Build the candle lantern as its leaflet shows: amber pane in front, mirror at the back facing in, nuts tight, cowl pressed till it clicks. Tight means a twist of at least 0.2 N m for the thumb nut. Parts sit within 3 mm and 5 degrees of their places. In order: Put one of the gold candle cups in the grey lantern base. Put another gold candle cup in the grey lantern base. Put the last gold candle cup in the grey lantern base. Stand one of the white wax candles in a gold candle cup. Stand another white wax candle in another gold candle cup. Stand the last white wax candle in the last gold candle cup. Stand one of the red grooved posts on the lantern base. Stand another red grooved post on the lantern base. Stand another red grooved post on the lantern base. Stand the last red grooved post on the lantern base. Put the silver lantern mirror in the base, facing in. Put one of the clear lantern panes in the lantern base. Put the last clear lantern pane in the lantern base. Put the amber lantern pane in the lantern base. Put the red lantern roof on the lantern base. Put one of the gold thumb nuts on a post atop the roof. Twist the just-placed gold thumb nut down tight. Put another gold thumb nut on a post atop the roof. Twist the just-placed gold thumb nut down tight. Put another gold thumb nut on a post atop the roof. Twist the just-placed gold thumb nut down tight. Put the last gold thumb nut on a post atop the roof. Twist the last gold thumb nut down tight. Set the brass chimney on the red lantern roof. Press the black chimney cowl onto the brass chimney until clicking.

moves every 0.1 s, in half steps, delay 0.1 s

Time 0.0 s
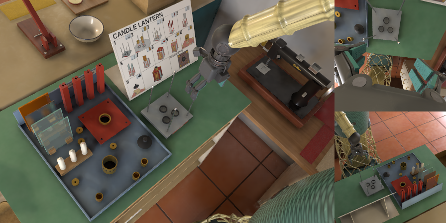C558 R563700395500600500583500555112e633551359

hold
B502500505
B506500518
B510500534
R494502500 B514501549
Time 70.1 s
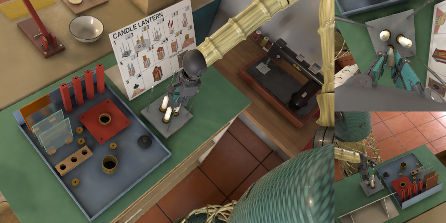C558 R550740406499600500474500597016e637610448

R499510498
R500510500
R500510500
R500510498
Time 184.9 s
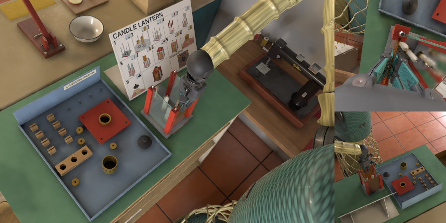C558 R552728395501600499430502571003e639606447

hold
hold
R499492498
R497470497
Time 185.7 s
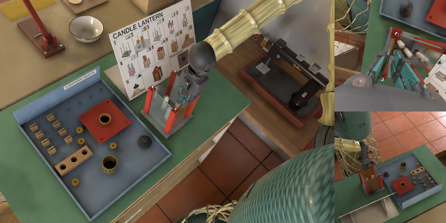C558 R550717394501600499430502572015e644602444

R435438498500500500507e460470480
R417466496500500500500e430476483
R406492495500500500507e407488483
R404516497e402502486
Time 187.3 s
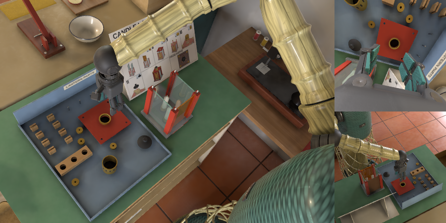C558 R482733391502600500431502573063e578614429

R488572499e471544499
R498550501
R500526500
R500508500
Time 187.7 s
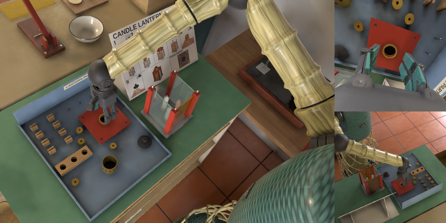C558 R478748391502600500431501573063e570623428

hold
R502502500
hold
hold
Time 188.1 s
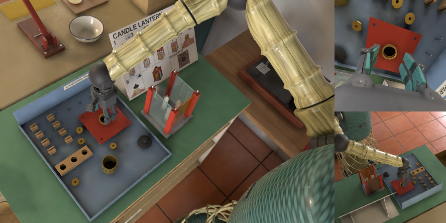C558 R478749391501600500431501572063e570623428

R500502498
R501516496
R503532495
R503538497501502502500
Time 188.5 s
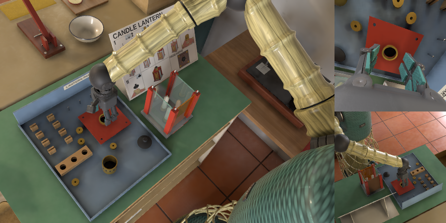C558 R479753391501600500431501572063e569625427

R500534498e491520502
R500522498
R500512498
hold
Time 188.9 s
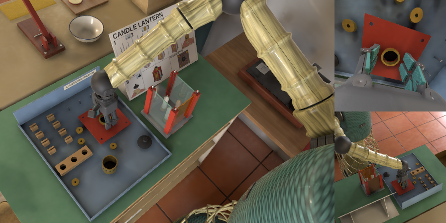C558 R479758391500600501432500573063e568628428

hold
R500500500500500500473
hold
hold
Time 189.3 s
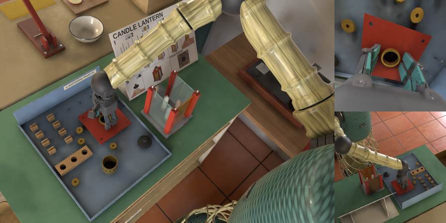C558 R479759391500600501432500573051e567628428

hold
R500498498
R500482498
R500464500500498500490
R500456500
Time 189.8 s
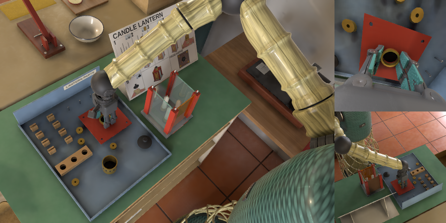C558 R479758391500600501432500573044e568627427

R500458498
R500474500
hold
hold
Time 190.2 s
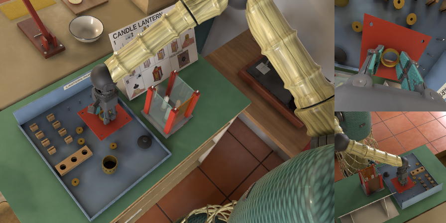C558 R479750391500600501431500573044e570622427

hold
hold
R500470498e512488503
R502438499e522472503
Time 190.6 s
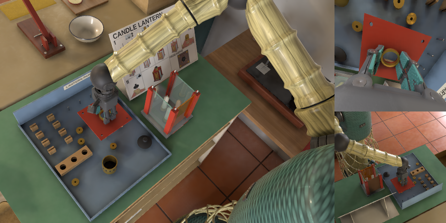C558 R479749391501600501431500573044e570622427

R508412500e534456504
R518402500e542448504
R530398505e554444507
R541402508e564446510
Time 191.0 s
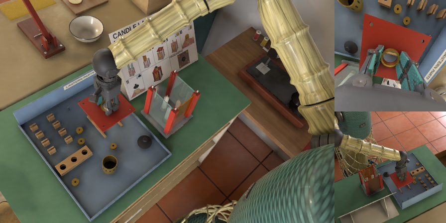C558 R482730391500600501431499573044e577613428

R557412512e575450514
R573424514
R584438517
R592450519e597472524
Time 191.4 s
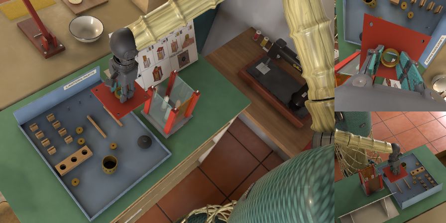C558 R498711395500600501431499573044e599600433

R598462520500498498500e602482527
R601472523
R602476521
R602478521e614500524
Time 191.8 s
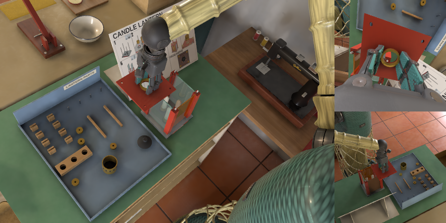C558 R517705400500600501431499572044e616597437

R604484522500498500500e614510522
R600494521e607514516
R571518513
R537542507
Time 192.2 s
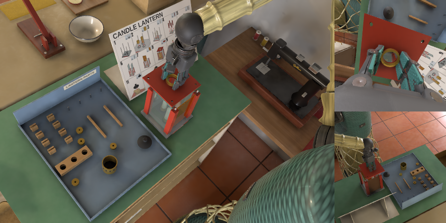C558 R540703404499600501430498571044e644599443

R512540503
R502522499
R502506499
hold
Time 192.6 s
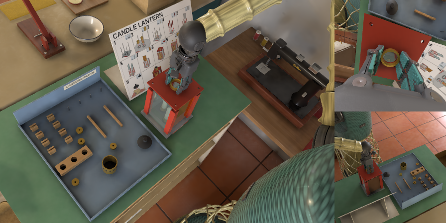C558 R541710405500600501430499571044e643601444

hold
hold
R500498498
hold
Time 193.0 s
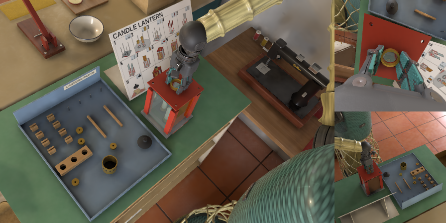C558 R541710405500600501430499571044e643601444

hold
hold
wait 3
R500502500500498498500
R500508500
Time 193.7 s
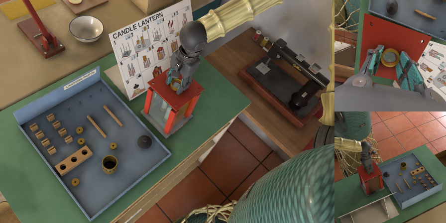C558 R541710405500600501430499571044e643601444

R500510498
R500508498
R500506498
R500506498e499510506
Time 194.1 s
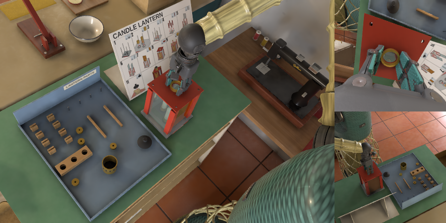C558 R542712405500600501429500571044e642601444

R500508498
R500508500498500500500
R500508500
R498508500
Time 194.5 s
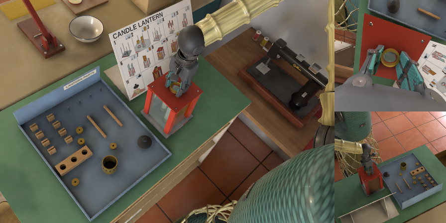C558 R542714405501600500429500571044e642603445

R499508498
R500506498
hold
hold
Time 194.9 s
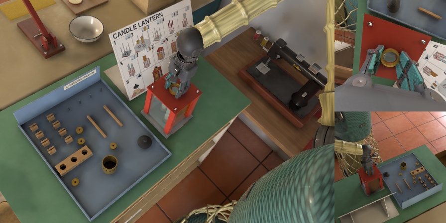C558 R542716405500600500429500571044e641604445

hold
hold
R498500500500500500514
hold
R500500498
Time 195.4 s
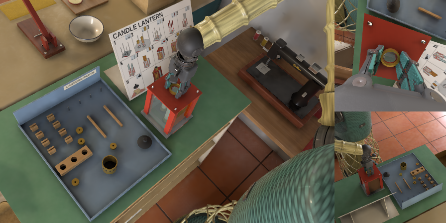C558 R541716405500600500429500571047e640604445

hold
R499488498
R493464494
R480452483500498500497
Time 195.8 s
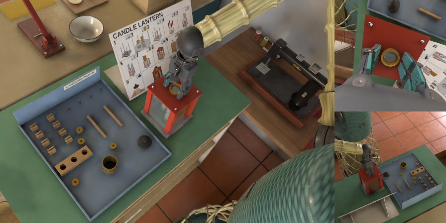C558 R541714405501600500429500571058e641603445

R454460462500496500500e453476482
R431482446500494498496e416480481
R422508441500492498500e398486479
R420522441500492500500e392494477
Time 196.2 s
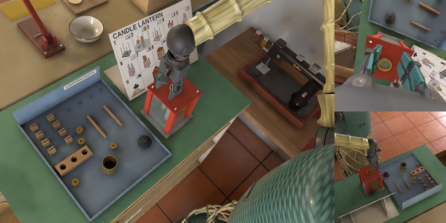C558 R530708396501600501427500568052e631598441

R422526439500492502500e395502476
R424528440500492502495e398506473
R422528439500492502500e401510469
R422532441500492502500e402516470
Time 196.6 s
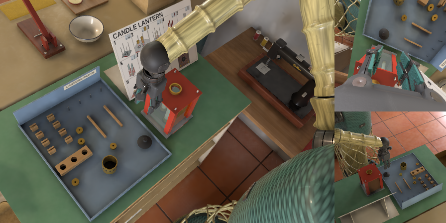C558 R513714383501600501423501563047e607597435

R425540444500494502500e405522468
R432552448500494502496e409530469
R439564454500494502500e414538472
R449578463500494502500e421544476
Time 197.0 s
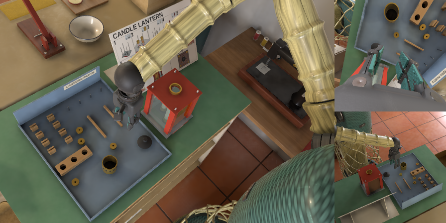C558 R498724370501600501420501559043e585602427

R462588472e431550481
R474592481500498502500e442552486
R484588490e455550491
R493570496e468540494
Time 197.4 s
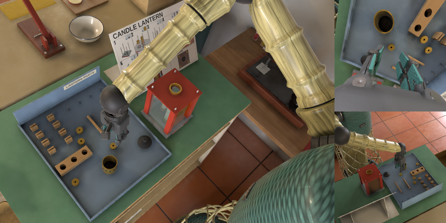C558 R490743364501600500418501557043e569613422

R500546500e484524498
R500522500e494512500
R502508500
hold
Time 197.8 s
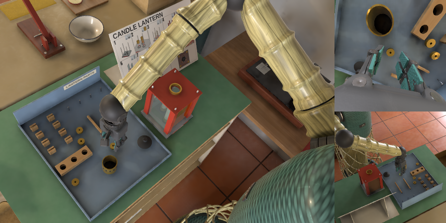C558 R489751364501600500418500557043e564619421

R500502502
hold
hold
hold
R500518500
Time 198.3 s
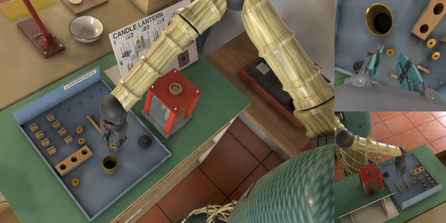C558 R489752364501600500418500557043e564619421

R500536500
R500542500498498500500
R498534500
R500524498e493520502
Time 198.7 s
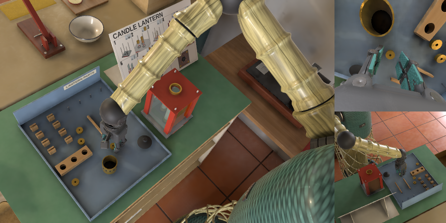C558 R489758364501600500418501557043e562623421

R500512498
R500504500
hold
R500500500500500500471
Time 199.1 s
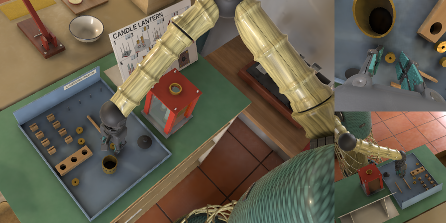C558 R489762364501600499418501557043e561626421

hold
hold
hold
R500496500
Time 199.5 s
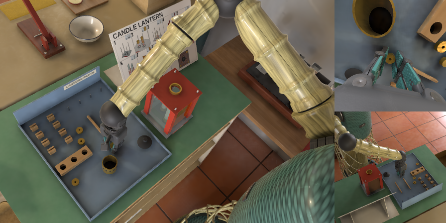C558 R489762364501600499418501557021e561626421

R500482500
R500466498500500500490
R500458498
R500464498e514480503
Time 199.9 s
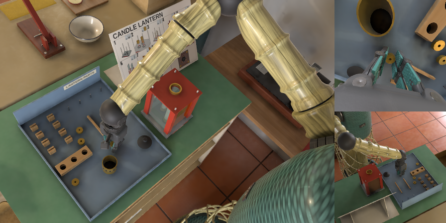C558 R489758364501600499418501557021e562623421

R500478500e509492504
Re503498503
hold
hold
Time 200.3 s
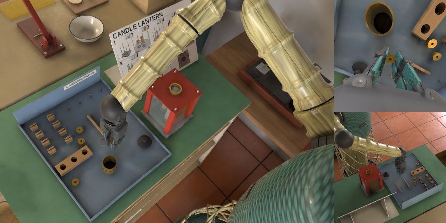C558 R489753364501600499418501557021e564620422

hold
hold
R502470500500498500500
R508438502500492500500e529466507
R519414505500478500500e549458518
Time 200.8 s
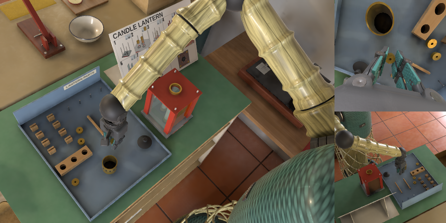C558 R489751364501600499417501556021e565619422

R531408510500464500500e560458523
R542416514500452500500e567464529
R550428516500442498500e570476534
R551442519500438498500e567488535
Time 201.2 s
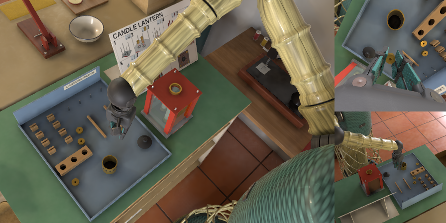C558 R497730367500600500404500528021e582608429

R551454519500438498500e566496535
R551464519500438498500
R551470517499438498500
R551472517498438500500e562506532
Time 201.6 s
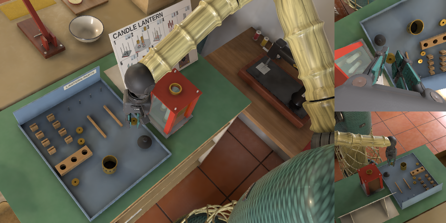C558 R507721371500600500401500486021e593608435

R551472519500438500500e564510532
R551472519500438500500e563510528
R551472519500438498500e562508524
R551472517500438498500e563508522
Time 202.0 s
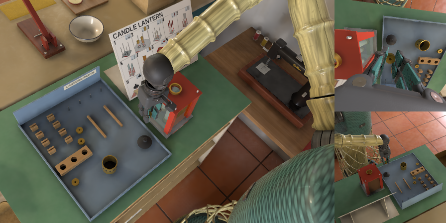C558 R520714376500600499422499437021e611609443

R551472517500438498500e563510522
R551472517500438500500e562510517
R551472519500438500500e566512518
R551472519500438498500e566514516
